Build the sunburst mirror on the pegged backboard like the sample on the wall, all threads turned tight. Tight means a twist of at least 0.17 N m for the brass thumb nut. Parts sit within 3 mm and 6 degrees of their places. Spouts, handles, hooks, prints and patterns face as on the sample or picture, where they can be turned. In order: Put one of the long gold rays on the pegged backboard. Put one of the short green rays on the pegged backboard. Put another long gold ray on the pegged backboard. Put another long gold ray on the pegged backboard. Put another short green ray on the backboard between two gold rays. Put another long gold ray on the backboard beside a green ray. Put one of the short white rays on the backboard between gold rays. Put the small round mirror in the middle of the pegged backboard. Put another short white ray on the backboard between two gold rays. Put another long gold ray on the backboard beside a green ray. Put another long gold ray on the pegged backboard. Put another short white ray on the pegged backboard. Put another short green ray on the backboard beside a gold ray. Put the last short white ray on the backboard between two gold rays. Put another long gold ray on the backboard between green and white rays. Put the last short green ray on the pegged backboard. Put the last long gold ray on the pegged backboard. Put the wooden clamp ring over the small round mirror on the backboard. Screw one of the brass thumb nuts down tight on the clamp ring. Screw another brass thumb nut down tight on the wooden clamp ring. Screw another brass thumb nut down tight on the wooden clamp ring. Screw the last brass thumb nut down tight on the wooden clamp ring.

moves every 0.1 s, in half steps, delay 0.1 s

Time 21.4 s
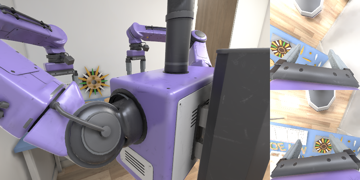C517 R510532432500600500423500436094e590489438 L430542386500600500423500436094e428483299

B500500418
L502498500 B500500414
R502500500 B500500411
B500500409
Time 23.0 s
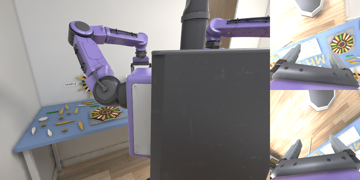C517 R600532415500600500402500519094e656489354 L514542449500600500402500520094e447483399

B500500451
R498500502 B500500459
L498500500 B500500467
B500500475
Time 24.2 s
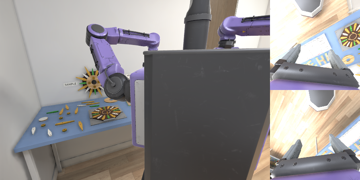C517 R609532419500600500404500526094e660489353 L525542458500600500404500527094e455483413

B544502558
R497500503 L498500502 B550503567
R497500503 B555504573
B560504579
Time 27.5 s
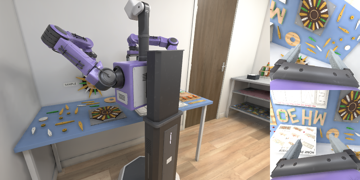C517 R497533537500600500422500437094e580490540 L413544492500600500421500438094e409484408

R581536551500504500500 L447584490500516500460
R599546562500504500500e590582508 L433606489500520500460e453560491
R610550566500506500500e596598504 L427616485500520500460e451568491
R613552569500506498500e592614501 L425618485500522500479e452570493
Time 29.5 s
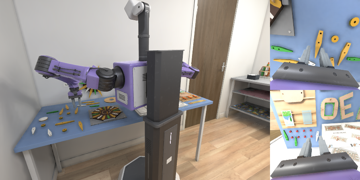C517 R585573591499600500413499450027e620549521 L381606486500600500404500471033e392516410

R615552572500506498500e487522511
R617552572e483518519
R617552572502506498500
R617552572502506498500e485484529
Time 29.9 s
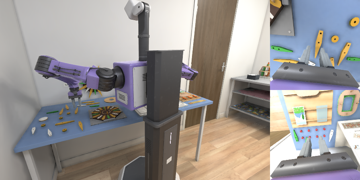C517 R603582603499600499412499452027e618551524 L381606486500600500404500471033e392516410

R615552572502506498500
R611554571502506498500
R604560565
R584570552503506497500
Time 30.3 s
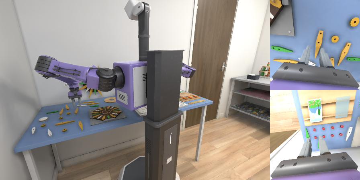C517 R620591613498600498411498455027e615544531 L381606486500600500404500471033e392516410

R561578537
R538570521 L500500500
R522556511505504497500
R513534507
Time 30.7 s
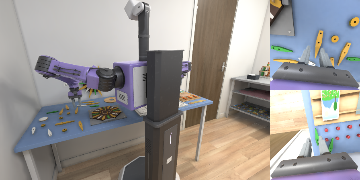C517 R628604618500600499410499457027e610535537 L381606486500600500404500471033e392516410

R505518505
hold
R500502502
hold
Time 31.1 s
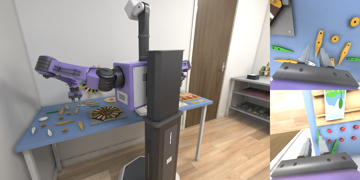C517 R629606618500600500409500458027e609534538 L381606486500600500404500471033e392516410

hold
R490506500500498500500 L496506491
R480514497 L491514484
R476528497 L488528479500498500500
R478536497500498500500 L490536481
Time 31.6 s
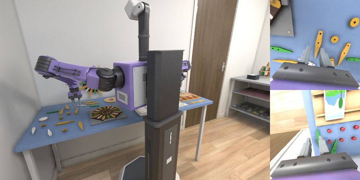C517 R627607618500600500410500457027e610535537 L381607485500600500404500470033e391517409

R488536497 L494538488
R494530499 L497532493
R500518500 L498520498
hold
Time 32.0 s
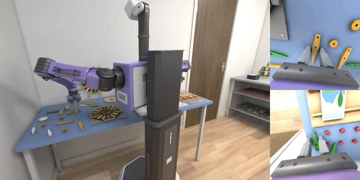C517 R625613618500600500410500456027e609534539 L380613483500600500405500470033e391518410

R500502500
hold
hold
R500500500500500500473 L500500500500500500467
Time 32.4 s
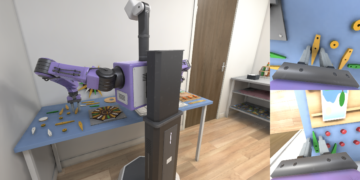C517 R625613618500600500410500456021e608534539 L379613483500600500405500470033e391518410

hold
hold
hold
hold
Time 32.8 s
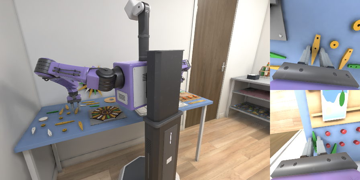C517 R625613618500600500410500456016e608534539 L379613483500600500405500470021e391518410

hold
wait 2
R500490500 L500490500
R500474500 L500474500
R498458500 L500458500
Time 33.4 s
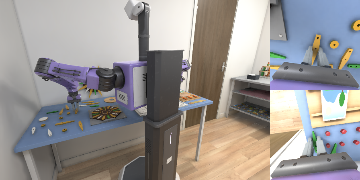C517 R625612618500600500410500456016e609534538 L379612483500600500405500470021e391518409

R498450500 L500448500
R498456500 L502456500e503488486
R500472500 L502470500
L500488500
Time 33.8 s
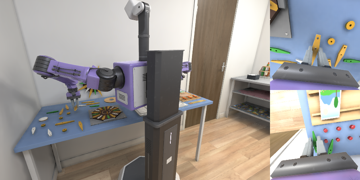C517 R625605618500600500410500456016e611538536 L380605483500600500405500470021e392516407

hold
hold
hold
L502484500500502500500
L510470500500504500500
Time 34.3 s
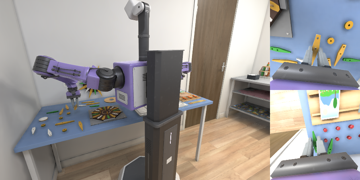C517 R625605618500600500410500456016e611538536 L380604483500600500405500470021e392516407

L543466508500508500500
L583474515500512500500
L616486523500516500500e506478520
L634494525500518500500e506480534
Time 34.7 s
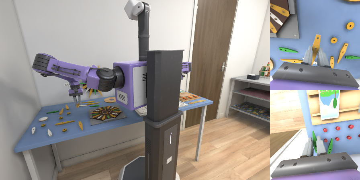C517 R625605618500600500410500456016e611538536 L390600485500600500403500475021e393512407

L640498526500518500500e507480543
L642500525500518500500e510476554
L642500526500518498500e514474563
L642500526500516498500e520474574
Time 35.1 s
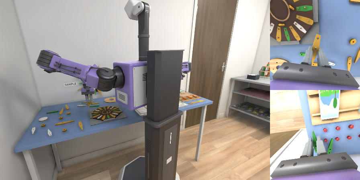C517 R625605618500600500410500456016e611537536 L412599489499600500401499485021e394508415

L642500526500516498500e524476582
L638502526500516498500e529478587
L624514522500516498500e530488585
L603526517500514498500e527500578
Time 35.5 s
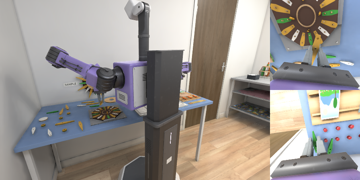C517 R625605618500600500410500456016e611538536 L437600493499600500400499495021e399504429

L565536511500510498500
L533536508
L510528502
R500498498 L500518500
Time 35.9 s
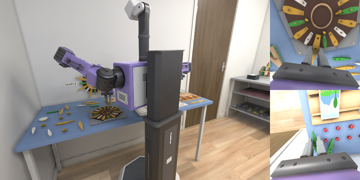C517 R625605618500600500410500456016e611538536 L443606495500600500400500499021e401506437

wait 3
L500500500
hold
hold
L499502504
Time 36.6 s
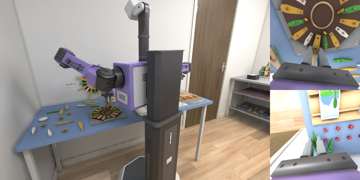C517 R625605618500600500410500456016e611538536 L443606494500600500400500499021e401506437

L497504505500498500500
L497506505
L497510503
L500514500
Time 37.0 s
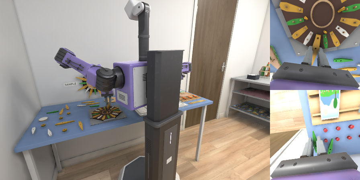C517 R625605618500600500410500456016e611538536 L442607495500600500400500498021e401507438

L500516500
L500512500
hold
hold
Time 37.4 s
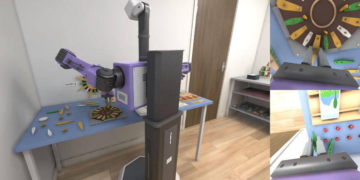C517 R625605618500600500410500456016e611538536 L442609495500600500400500498021e401508439

hold
R496482499500496500500 L500502500500500500510
R489468493500492500500 L500498500500500500505
R464458471500486502500 L500484498
R440456447500482500500 L498466498e498486483
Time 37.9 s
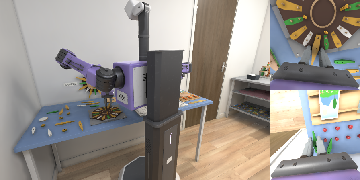C517 R623601617500600500412499453016e613541533 L442609495500600500400500498026e401507439

R421458426500478500500 L475450494500498500500e491482461
R409456413500474498500 L443442489500494500500e482484436
R401458405500472500500 L402452481500490500500e474494416
R393460402498472500500 L374472477500488500507e470508409
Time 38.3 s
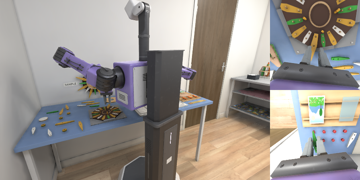C517 R611595606500600501418500443016e618554522 L438602494500600500400500496026e399505430

R391462401498472500500 L358490474500488500500e470520409
R389464401498472500500 L352498472500488502500e474528418
R389464401498472502500 L350500474500488502500e480528426
R389464401498470502500 L350500474500486502500e484528435
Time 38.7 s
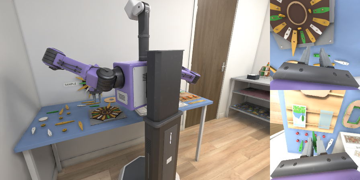C517 R594589591501600502427502431016e622557513 L415599491500600500401500489033e394509416

R387466402496470501500 L351500472500486500500e488528446
R384470406496470501500 L351500472500486500500e490528455
R379478413496472501500 L349502471500488502500e493524470
R373484419498472502500 L348502473500486502500e494522480
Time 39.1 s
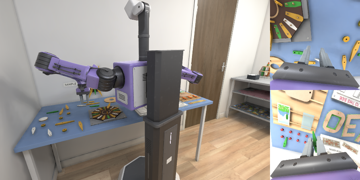C517 R574583574501600501441501420016e623554511 L388599486501600500402501481033e392513408

R367492428498470502500 L350502474500486502500e494522490
R361498433498470502500 L350500474500486502500e494524501
R361500437498470502500 L354504473500488502500
R360500439498472502500 L362512474500488502500
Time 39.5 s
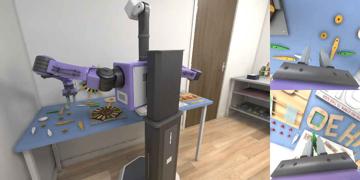C517 R553582564501600501454501411016e621548520 L364600481501600500404501474033e391517407

R360500439498472502500 L397524483
R360502441498472502500 L439536490500494502500
R362502441498472502500 L476534499
R362502440498470502500 L494524501
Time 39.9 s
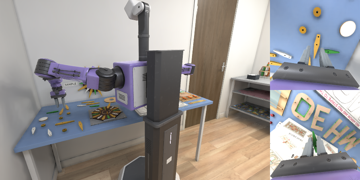C517 R533582556501600501467501406016e611534536 L351603479501600500405501470033e391520411

R363502438500470502500
R363504434500470502500 L500504500
R372510423498472502500
R384516408498472502500e364436547
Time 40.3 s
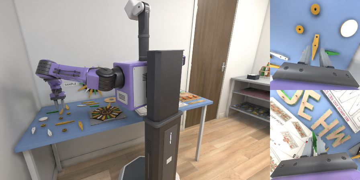C517 R511582546501600501483501402016e591517549 L351606479500600500405500470033e391521411

R400524393497472503500e369456535
R415530380497472503500e371468526
R424534374498472502500e366476519
R430536369498472502500
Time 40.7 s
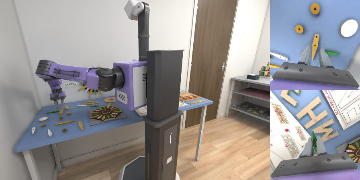C517 R495585530501600501498501400016e570510554 L351606479500600500405500470033e391521411

R430536369498470502500
R430536369498470502500e349492488
R430534369498472502500e347500477
R432536367498472502500e346510465
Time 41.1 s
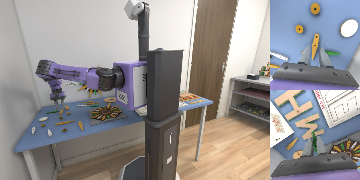C517 R483591510500600501514501401016e546508553 L351606479500600500405500470033e391521411

R430536369498472502500e351514453
R432536369498472500500e355522442
R439542381498472500500e370532439
R448550398498476502500e394536445
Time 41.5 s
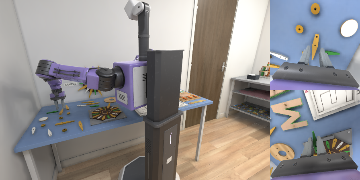C517 R472596489501600501529501404016e522511545 L351606479500600500405500470033e391521411

R465554430498482502500e425540460
R482552461e456536478
R495538487
hold
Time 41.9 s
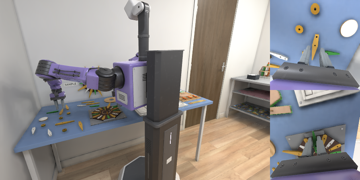C517 R466604478500600500538500408016e512516540 L351606479500600500405500470033e391521411

R500510498
L500500500
hold
hold
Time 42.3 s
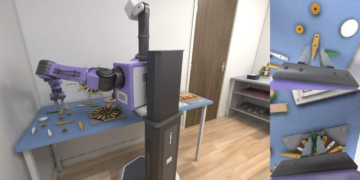C517 R466607478500600500538500408016e512517540 L351606479500600500405500470033e391521411

hold
R499500504500498500500 L502510500
R498502508 L502520498500498500500
R498506508500496500500 L502532498
R501510506 L500536498
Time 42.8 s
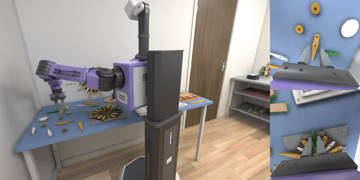C517 R466607479500600500539500408016e512517540 L351608479500600500405500469033e390522412

R502514502 L500532500
R502516500 L500526500
R500514500
hold
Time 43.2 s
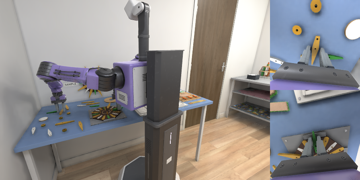C517 R466609479500600500540500408016e512519540 L351613479500600500405500469033e390523413

hold
hold
L500500498500500500467
hold
